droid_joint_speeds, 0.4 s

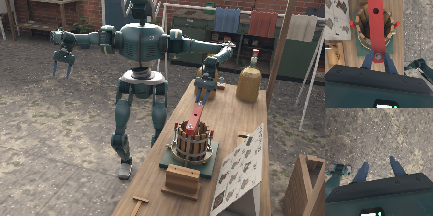R joints 116 95 -101 131 -103 92 9, 363 -417 321, 35 -19 -92, 37 -87 32, 60. L joints 92 79 -91 107 -89 65 -1, 480 361 266, 37 -20 -91, -50 -87 -1, 30. Torso joints 355. Base. Camera 1811 193 913, -89 -2 -46, -5 100 5

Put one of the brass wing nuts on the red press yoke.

[0.00, 0.00, 0.00, 0.00, 0.00, 0.00, 0.01, 0.45, 0.12, 0.11, 0.15, -0.06, 0.02, 0.26, 0.16, 0.69, 0.000, 0.000, 0.000, 0.000]
